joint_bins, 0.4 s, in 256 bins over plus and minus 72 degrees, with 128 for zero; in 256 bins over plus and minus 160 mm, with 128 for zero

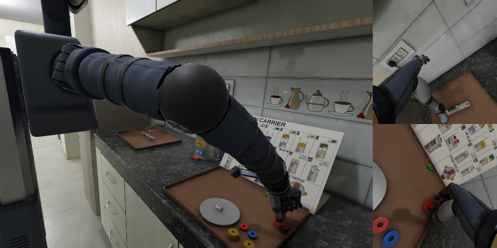R joints 68 79 -102 84 69 -18 3, 510 -551 32, 6 -25 -97, 97 25 0, 13, tips 15 27 125, 15 66 126, 7 43 74, -10 40 66, -22 39 59. L joints 74 70 -61 106 63 -66 36, 590 356 317, 17 0 -98, -98 3 -17, 96, tips 15 37 106, 21 -130 107, 4 -131 108, -13 -131 105, -30 -124 84. Torso joints 794. Base. Camera -26 -742 426, 61 76 -23, 78 -62 4

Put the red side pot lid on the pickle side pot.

127 127 128 127 128 129 129 34 128 128 128 128 128 128 128 128 128 128 128 128 128 128 128 128 128 128 128 128 128 128 255 128 128 128 128 128 128 128 128 128 128 128 128 128 128 128 128 128 128 128
